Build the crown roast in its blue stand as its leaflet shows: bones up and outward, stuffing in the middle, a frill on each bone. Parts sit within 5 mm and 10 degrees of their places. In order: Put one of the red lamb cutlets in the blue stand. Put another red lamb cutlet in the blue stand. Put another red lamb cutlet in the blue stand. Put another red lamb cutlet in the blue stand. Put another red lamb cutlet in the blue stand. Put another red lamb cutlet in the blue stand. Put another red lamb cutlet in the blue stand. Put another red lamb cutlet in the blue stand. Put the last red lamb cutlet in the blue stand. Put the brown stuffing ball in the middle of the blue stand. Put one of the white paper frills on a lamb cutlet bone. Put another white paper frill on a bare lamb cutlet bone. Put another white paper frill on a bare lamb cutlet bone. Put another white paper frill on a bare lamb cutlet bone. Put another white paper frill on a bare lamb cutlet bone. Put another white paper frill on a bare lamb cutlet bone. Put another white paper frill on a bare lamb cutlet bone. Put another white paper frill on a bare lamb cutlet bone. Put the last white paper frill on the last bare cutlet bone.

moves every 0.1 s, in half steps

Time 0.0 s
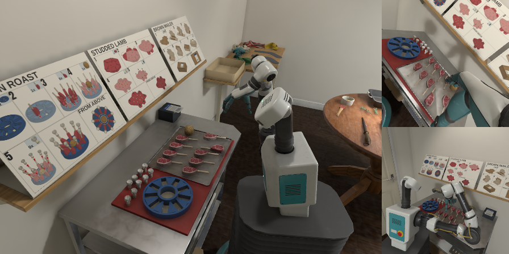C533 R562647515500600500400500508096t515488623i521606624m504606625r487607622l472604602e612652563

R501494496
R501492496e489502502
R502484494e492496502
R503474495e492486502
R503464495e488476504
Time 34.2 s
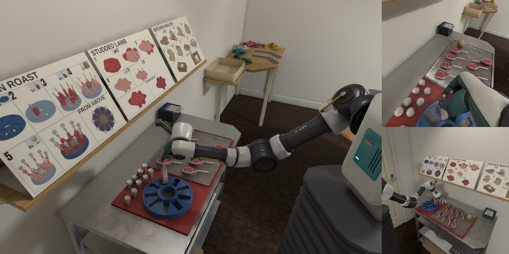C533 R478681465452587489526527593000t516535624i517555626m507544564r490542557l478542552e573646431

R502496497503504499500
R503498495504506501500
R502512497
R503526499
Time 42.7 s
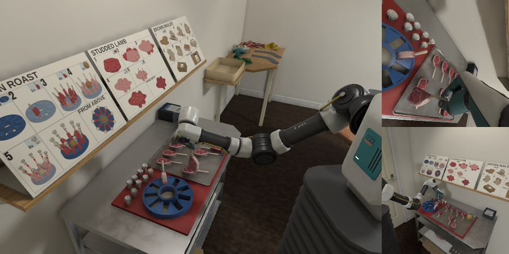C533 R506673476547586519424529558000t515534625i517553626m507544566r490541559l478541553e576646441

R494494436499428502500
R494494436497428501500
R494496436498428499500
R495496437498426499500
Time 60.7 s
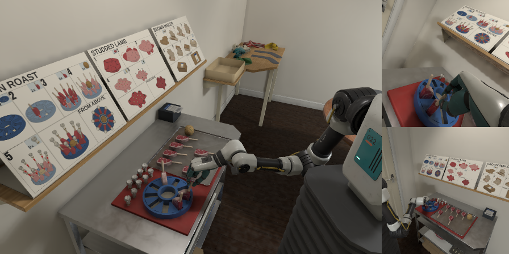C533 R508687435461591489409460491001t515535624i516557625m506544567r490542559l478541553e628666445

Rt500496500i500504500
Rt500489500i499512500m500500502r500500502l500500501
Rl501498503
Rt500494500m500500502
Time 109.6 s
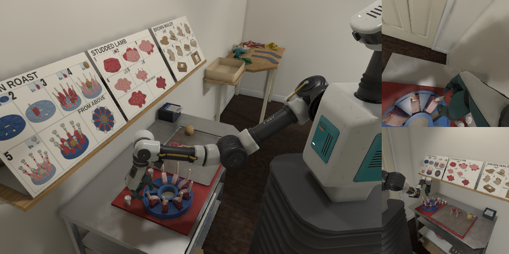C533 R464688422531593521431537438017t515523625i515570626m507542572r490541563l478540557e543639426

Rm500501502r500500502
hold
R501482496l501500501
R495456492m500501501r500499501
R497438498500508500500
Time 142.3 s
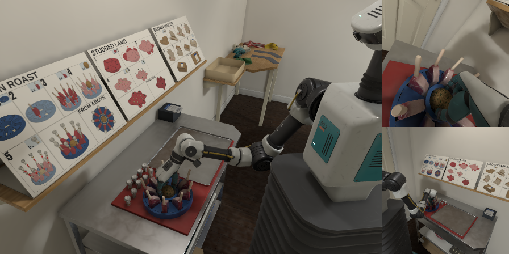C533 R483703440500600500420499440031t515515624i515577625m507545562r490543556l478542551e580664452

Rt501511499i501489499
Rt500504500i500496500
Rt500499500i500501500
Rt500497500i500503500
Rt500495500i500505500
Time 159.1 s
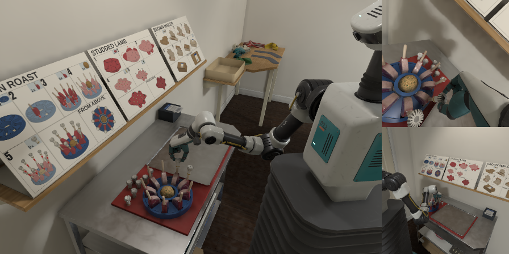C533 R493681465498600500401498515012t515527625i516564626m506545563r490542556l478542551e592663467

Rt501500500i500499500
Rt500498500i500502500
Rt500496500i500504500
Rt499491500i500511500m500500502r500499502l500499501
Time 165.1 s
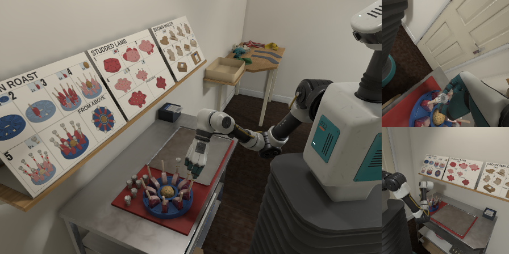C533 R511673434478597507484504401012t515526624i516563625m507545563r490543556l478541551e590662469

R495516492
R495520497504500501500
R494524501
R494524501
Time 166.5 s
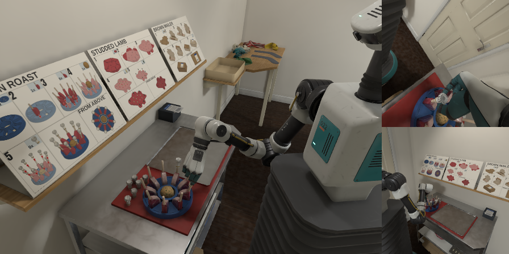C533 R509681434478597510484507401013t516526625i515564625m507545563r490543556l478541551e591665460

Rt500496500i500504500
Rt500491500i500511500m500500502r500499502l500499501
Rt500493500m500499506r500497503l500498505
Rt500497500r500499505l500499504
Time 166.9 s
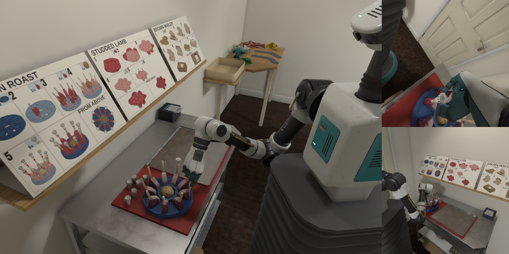C533 R509681434478597510484507401025t516518625i516573626m507544565r490542558l478540552e591665460

Rm499500506r500499503
Rm499500506r500500502l501500502
Rr500500502
Rt499501500r500500502
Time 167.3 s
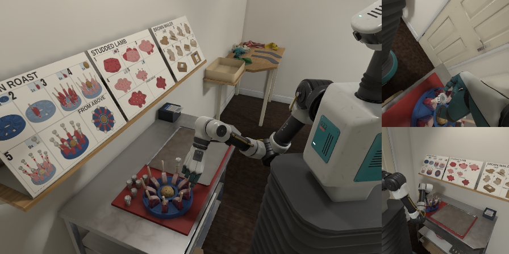C533 R509681434478597510484507401026t516518625i516575626m506544573r490541561l479540556e591665460

Rr500500502l500500502
R499484497500502500500i499499500r500500502
R501462496501504498500r500500502l500500502
R479458496498514496500r500500502
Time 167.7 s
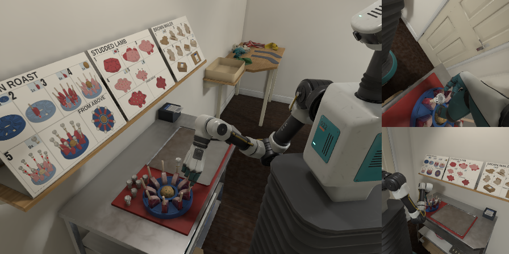C533 R509678434478597511483507402025t515519625i515575626m506544574r490541564l478539558e590665460

R437476497493528493500
R397502500489540491500r500499501l501500501
R373518501488546490500r500499501
R366528501488550490500
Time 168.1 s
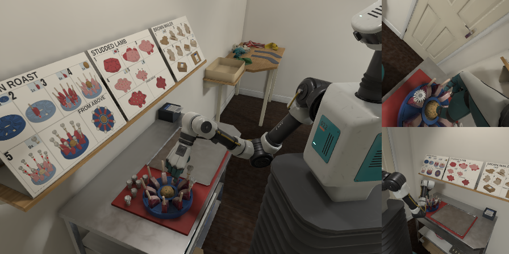C533 R495676434486599509463503407025t515519625i515575626m506544574r490540565l479539559e576662454

R367532502489552491500
R369534507491554492500
R373536515493556493500
R385542523495558497500
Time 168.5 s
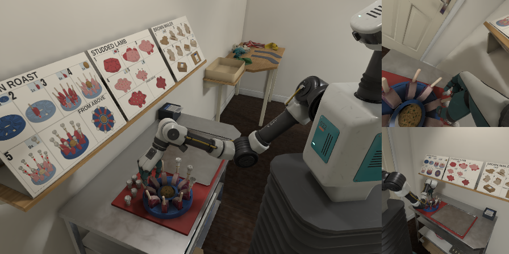C533 R465684436498600503429501430025t515519625i515575626m506544574r490540566l479539560e558653446

R400550528496560499500
R419556529496554499500
R446562520497538501500
R473560511501522503500
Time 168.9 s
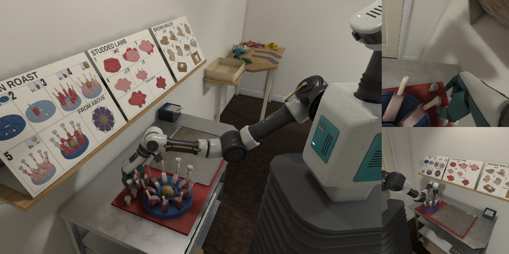C533 R447696442501600500409501459025t515519625i515575626m506544574r490540566l479539560e547644442

R493540503
R500512500
hold
hold
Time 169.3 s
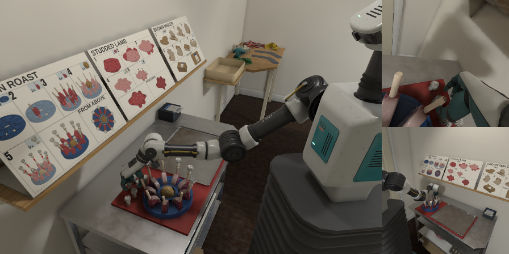C533 R446701442500600500407500463025t515519625i515575626m506544574r490540566l479539560e546643441

R502500497t500502500i500498500
R501510498t500506500i500494500
R503520499i500494500
R504520501t500505500i500493500
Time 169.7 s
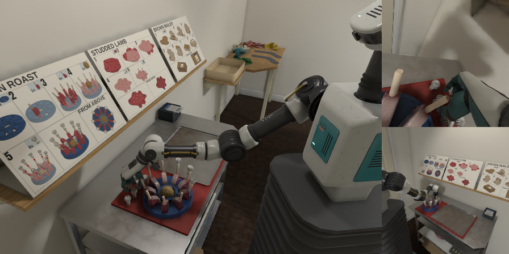C533 R446704442500600500407500463019t515524625i515571626m506544574r490540566l479539560e546643441

R506516499t500505500i500493500
Rt500505500i500493500
R502500497t500505500i500493500
Rt500503499i500495499
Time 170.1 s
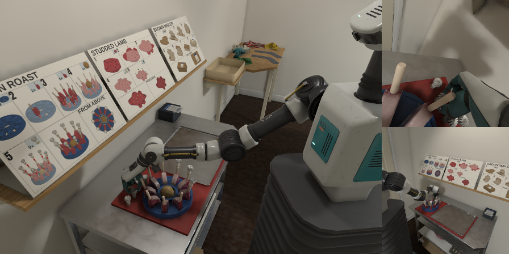C533 R446706442500600500407500463013t515527625i515566626m506544574r490540566l479539560e545643441

Rt501508498i501491497m500500498r500501498l500500498
R503498499t501511497i502490496m500500497r500500497
R503494499r500500497l500500497
R503476499m500500497r500500497
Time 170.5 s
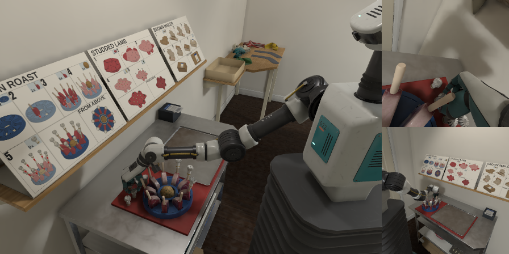C533 R446706442500600500407500463011t515527625i516564625m506544571r490540563l479539557e545643441

R503452499m500500497r500500497l501500498
R503424495501498498500m500500497r500500497l501501498
R506406487502494497500
R512396470507486493500i501491498m500500497r500500497l500500498
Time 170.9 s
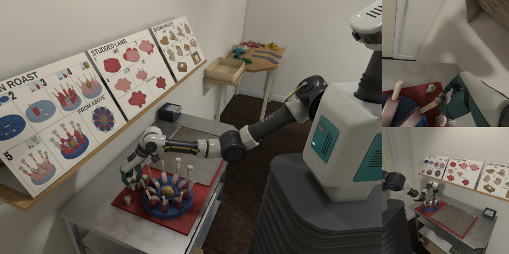C533 R447691441501600502408502461011t515527625i516564625m506544568r490540560l479540555e547644441

R523398450510480488500
R536408430513476484500m500500497r500501497l500500498
R547420421514476483500
R555436419513480484500m500501497l500501498
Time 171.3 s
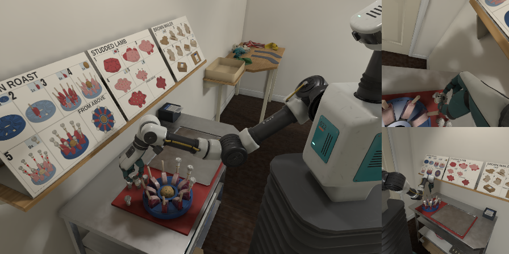C533 R455674428510599511416515448011t515528624i515564626m506544564r491541557l479540552e545642433

R555450426512484486500
R547484450508488488500r499501499l500501499
R531512475
R515518491502496497500
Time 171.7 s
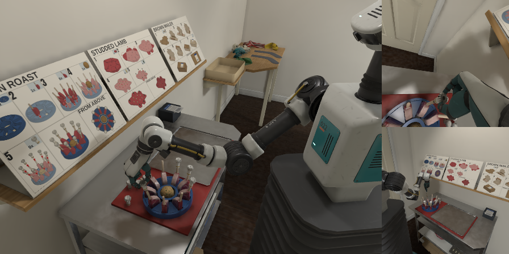C533 R463672419515597516421522443012t515528624i515564626m506545563r490542556l478541551e547643424

R507506497501498498500r500502500
hold
hold
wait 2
R503502499
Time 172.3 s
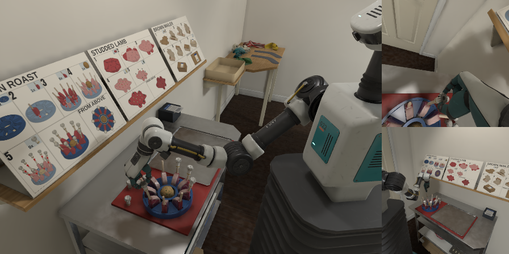C533 R463672419516597517421523442012t515528624i515564626m506545563r490543556l478541551e548644424

R504506501
R506514502
R505518503502500501500
R507524504
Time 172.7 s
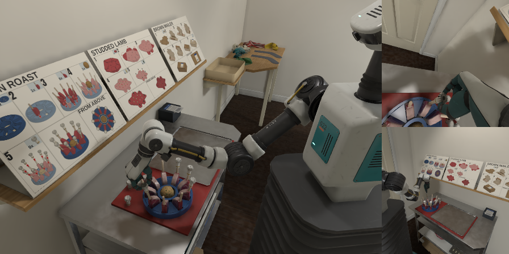C533 R463675420515597517421523442012t515528624i515564626m506545563r490543556l478541551e549645424

R508524503
R506520502
R504514501
hold
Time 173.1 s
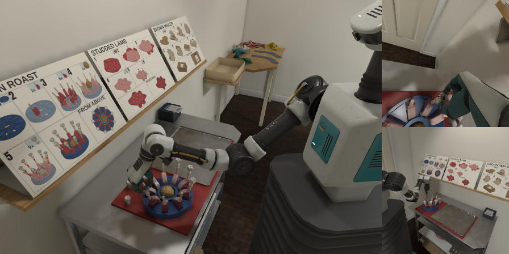C533 R464680421515597518421523443012t515528624i515564626m506545563r490543556l478541551e550647425

R503500499
hold
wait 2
Rt501505499i501495499
Rt499500500i500499500
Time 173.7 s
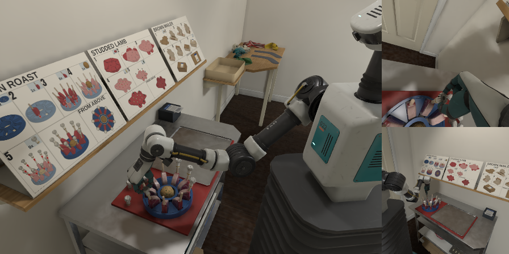C533 R464681421515597518421523442012t515528624i516565626m506545563r490543556l478541551e551647425

Rt500498500i500502500
Rt500496500i500504500
Rt500491500i500510500m500500502r500499502l500499501
Rm500499506r500498506l501497503
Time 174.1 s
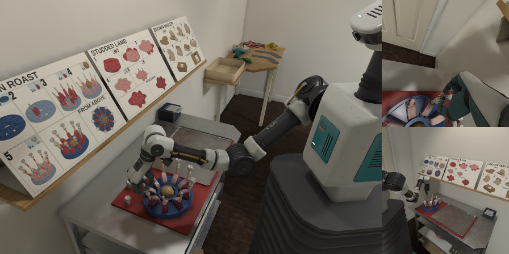C533 R464681421515597518421523442022t515521625i515572626m506545564r490543557l478541552e551647425

Rt500496500r500499504l500498505
Ri500501500m500500506r500497504
Rm500500506r500498504l500500502
Rm500499505r500499504l501500502
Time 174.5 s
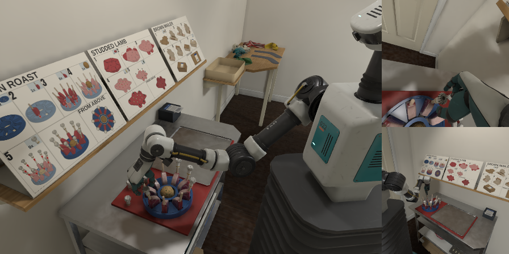C533 R464681421515597518421523442026t515519625i515575626m506544572r490540563l478539556e551647425

Rr500501503
Rr500500502l501500502
R499484497r500500501l500500502
R494466494500502500500
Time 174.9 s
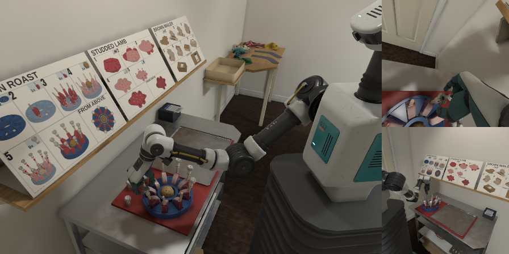C533 R464679421515597518421523443025t515519625i515575626m506543574r490540566l479539559e550646425

R479464499501510506500
R459488512506524513500
R442524527509536520500
R433554533508546524500
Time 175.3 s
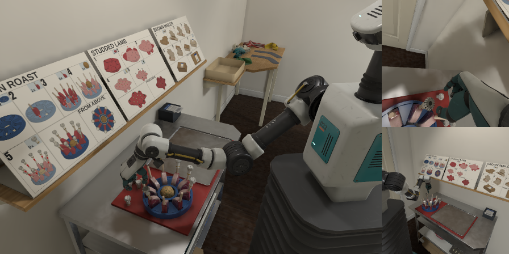C533 R454680424509598519410516459025t515519625i515575626m506543574r490540566l479539559e548644424

R434574536507548526500
R439584534506546528500
R455580528505536525500
R477570516502520516500
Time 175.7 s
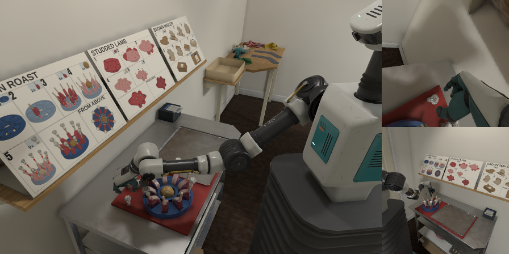C533 R442696431500598521401502487025t515519625i515575626m506543574r490540566l479539559e546642425

R494550506
R502524501499502504500
hold
hold
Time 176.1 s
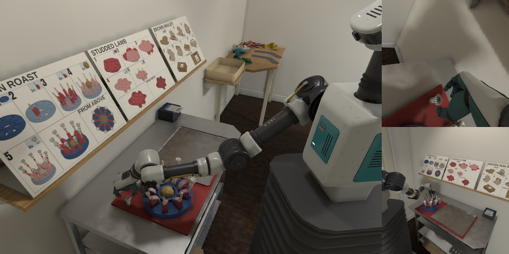C533 R442701431498598520401500489025t515519625i515575626m506543574r490540566l479539559e545641425

hold
hold
R503510499t500506500i499493500
R503522499503500499500
R502524501t500505500i500492500
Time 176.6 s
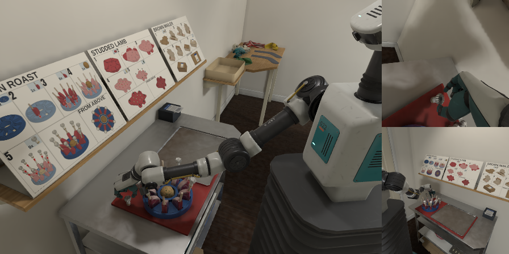C533 R442704432498598521401500489019t515523625i515570626m506543574r490540566l479539559e545641425

R501514498t500505500i500492500
R503504499t500505500i501492500
R504500498t500502500i501492499
Rt501505499i501494498
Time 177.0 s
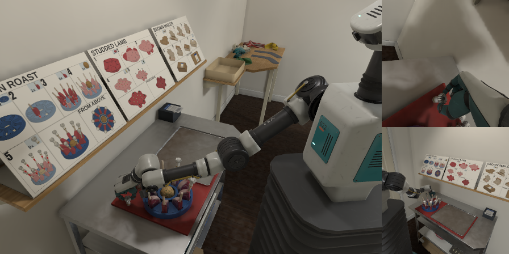C533 R442706432498598521401500489013t515525625i515564627m506543574r490540566l479539559e544640425

Rt501509498i501490497m500500498r500500498l500501498
Rt501512497i501490497m500500497r500500497l501500497
R503494499m500500497r500500497l501501497
R503474499m500500497r500500497l501501498
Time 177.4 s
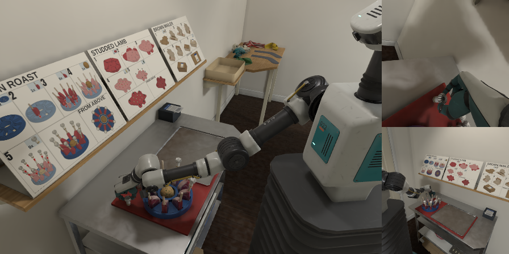C533 R442706432498598521401501489012t515526625i515563626m506543571r490540563l479539556e544640425

R503448499t502510498m500500497r500500497l500500498
R503418499501506498500m500500497r500500497l500500498
R511398502502514494500
R521386509504532486500t501510497m500500497r500500497l500501498
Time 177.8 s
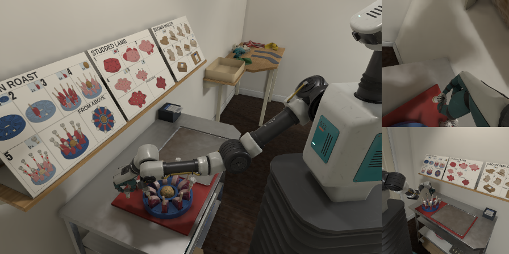C533 R443693432501598522400502493012t515526625i515563626m506544568r490540560l479540554e546642424

R531384515507550478500
R536394518510558478500
R537414517511556479500m500500497r500501498l500501498
R532456514511542483500
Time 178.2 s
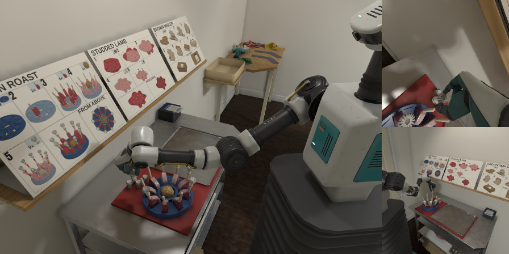C533 R449674435519596522404514525012t515526624i515563626m506544566r491540558l479541552e541635420

R525494509508524488500
R517510504504510493500m500501499r499502499
hold
hold
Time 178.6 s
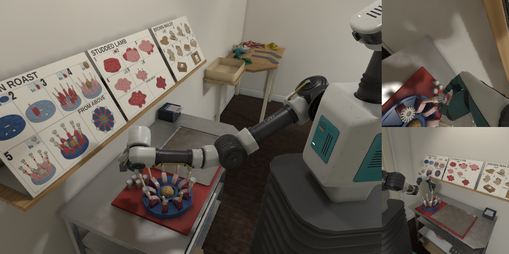C533 R454672437530593522410519540013t515526624i515563626m507544563r490542556l478542551e540633420

hold
hold
R503500502
R507506504
R508514505498500499500
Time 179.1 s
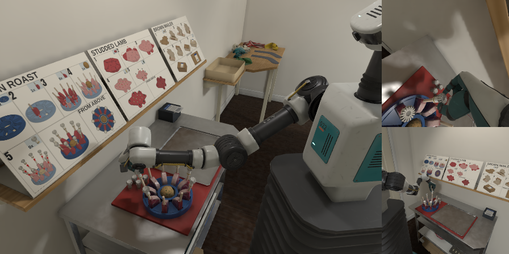C533 R454674437530593522410519540013t515526624i515563626m507545563r490542556l478542551e540634420

R509520501
R509522501
R510524499
R507520500
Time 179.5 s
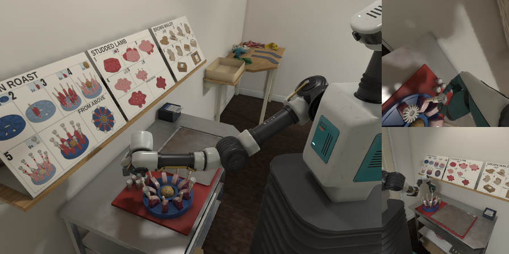C533 R455679438531593522410520540013t515526624i515563626m507545563r490542556l478542551e542636421

R506514499
hold
hold
hold
Rt500508499i501492498
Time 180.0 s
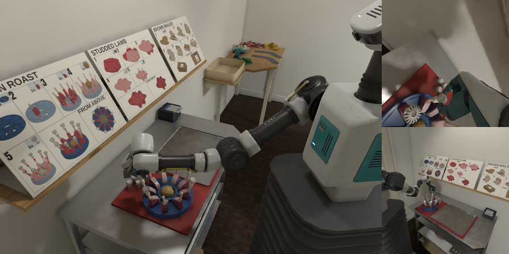C533 R456681438530593522410520540013t515526624i515563626m507545563r490542556l478542551e543637421

Rt500503499i500497499
Rt500499500i500501500
Rt501497500i500503500
Rt501495500i500505500
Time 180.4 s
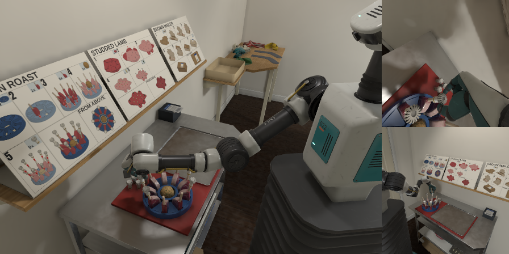C533 R456681438530593522410520540016t515524624i515566626m507545563r490542556l478542551e543637421

Rt500490500i500513499m500499505r500500503l500499504
Rt500494500i500509499m500499506r500499504l500499503
Rt499499500m500500506r500498507l501498506
Rm500500506r500500504l500499503
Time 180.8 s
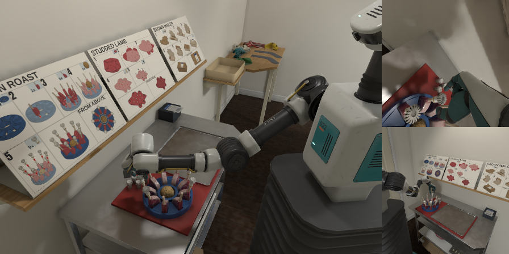C533 R456681438530593522410520540027t515518624i515576625m507544569r490541562l478540556e543637421

Ri500499500m500500505r500500504l500500503
R501494498m500500504r500500502l500500502
R496476499499502502500r500500502
R488460504497502505500r500500502
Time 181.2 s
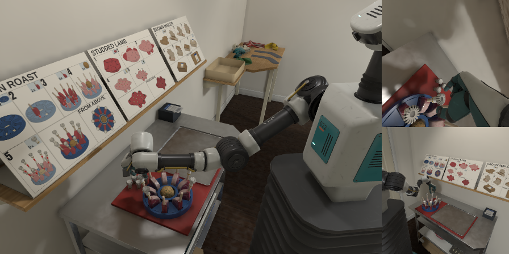C533 R455678438530593521411520540025t515519624i515575625m507544574r490541565l478540558e542636421

R474468526488510514500l501500501
R460494550477518524500r500499501
R452530567468524534500
R453560565465528542500
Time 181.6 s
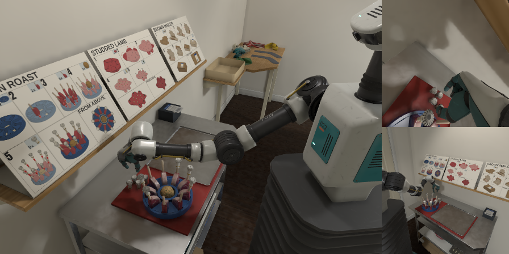C533 R445680448513599502414511549025t515519624i515575625m507544574r490540566l479539559e540635429

R464586555467530543500
R474592540471528541500
R487584523479518529500
R497568508489508517500
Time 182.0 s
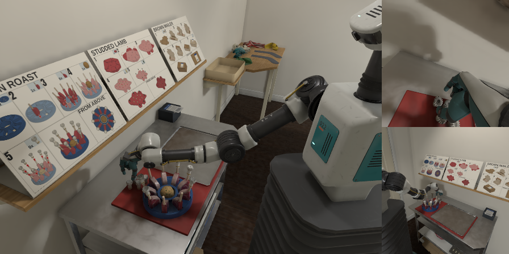C533 R439698455489598484421501562025t515519624i515575625m507544574r490540566l479540559e544641437

R500538500
hold
hold
hold
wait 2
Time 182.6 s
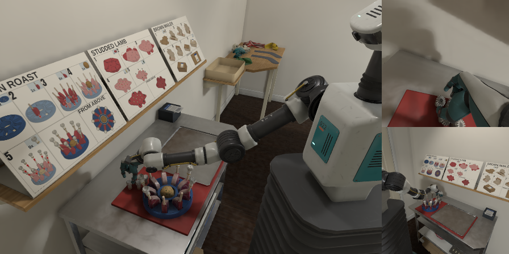C533 R439702455487598484422500562025t515519624i515575625m507544574r490540566l479540559e544641437

R504508498t500505500i500496500
R504520498
R504522498i500496500
R503514499t500504500i500496500
